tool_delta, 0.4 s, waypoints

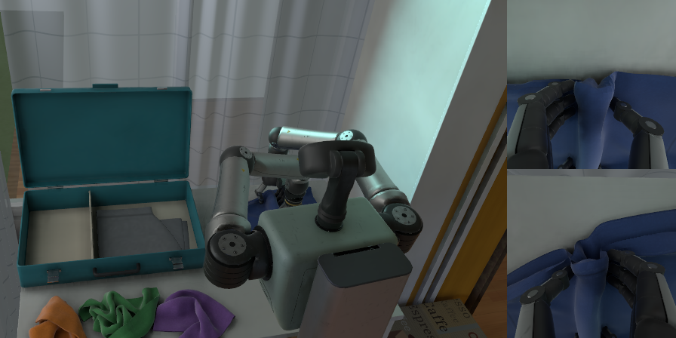R 232 1299 1579, 1 100 0, 94 -1 35, 48, tips 0 -34 145, 23 32 146, 0 32 146, -23 32 146. L 287 1300 1395, 1 100 1, -95 2 -31, 48, tips 0 34 144, 23 -33 146, 0 -31 146, -23 -31 146. Base. Camera 1320, 8 59 80, 99 -13 0

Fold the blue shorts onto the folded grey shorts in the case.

R499501504500499500454t500532490i500483497m500483497r500483497 L500500504499501500454t500469490i500518497m500517497r500517497 B500500500
